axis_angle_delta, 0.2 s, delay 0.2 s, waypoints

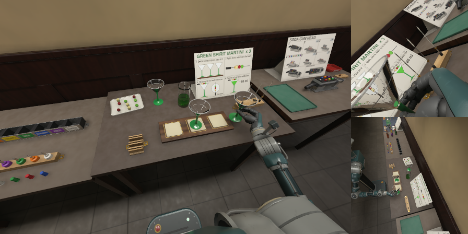R 493 -457 938, 92 38 -14, 38 -92 0, 6, tips 14 34 125, 24 54 126, 6 56 125, -10 42 56, -22 42 51. Base. Head -13 49. Camera 126 -22 1414, 64 -14 -76, -22 -98 0

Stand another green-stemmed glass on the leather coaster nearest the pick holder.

position: 2.1 8.2 -0.2; rotation: -0.05 -0.13 -0.99 2.7; gripper: 0.0; thumb: 0.3 1.3 -0.4; index: -0.2 -0.6 -0.2; middle: -0.1 -0.5 -0.2; ring: 0.0 0.0 0.0; little: 0.1 0.0 0.0
base: 0.1 0.0 0.0
head: -1.0 -0.8
